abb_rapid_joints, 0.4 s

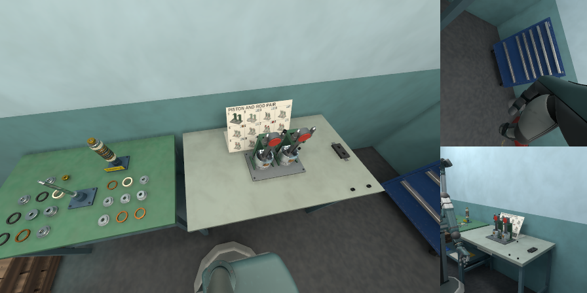R joints 8 55 95 -12 -37, 697 -93 69, 14 -38 -91, 93 36 0, 9, tips 15 30 124, 15 64 125, 6 43 74. Torso joints 701. Base. Head 79 55. Camera -49 244 841, 11 56 -82, 98 -19 0
MoveAbsJ [7.6,54.6,94.6,-12.2,-36.7], vmax, fine, tool0;
g_MoveTo 8.9;
Set_thumb [15.4,29.8,124.4];
Set_index [15.1,64.3,125.5];
Set_middle [6.1,43.1,74.0];
Set_torso [700.7];
Set_base [0.0,0.0,0.0];
Set_head [79.1,55.1];

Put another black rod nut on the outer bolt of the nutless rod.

MoveAbsJ [7.6,54.7,94.3,-12.0,-36.7], vmax, fine, tool0;
g_MoveTo 8.8;
Set_thumb [15.3,30.0,124.3];
Set_index [14.8,64.2,125.3];
Set_middle [6.1,43.2,73.6];
Set_base [93.4,0.3,0.4];
